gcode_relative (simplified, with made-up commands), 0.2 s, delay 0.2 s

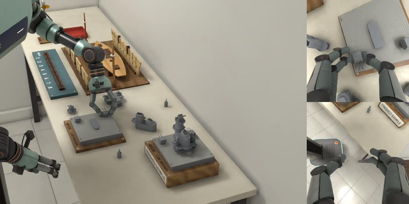R 299 -201 140, 25 55 -79, 97 -11 23, 57, tips 0 -38 145, 12 37 147, -12 37 147. L 318 285 58, 29 -37 -88, -94 -27 -20, 21, tips 0 17 146, 12 -27 146, -12 -15 147. Base. Camera 880 -1172 1041, -21 83 -52, 97 25 1

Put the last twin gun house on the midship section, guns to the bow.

T1 G91 G1 X0.3 Y0.1 Z-0.1 A0.0 B0.0 C0.0 S57.4
T2 G91 G1 X0.0 Y0.0 Z0.0 A0.0 B0.0 C0.0 S36.2
T2 M100 (thumb) 0.0 5.1 -1.2
T2 M100 (middle) 0.0 -5.4 0.2
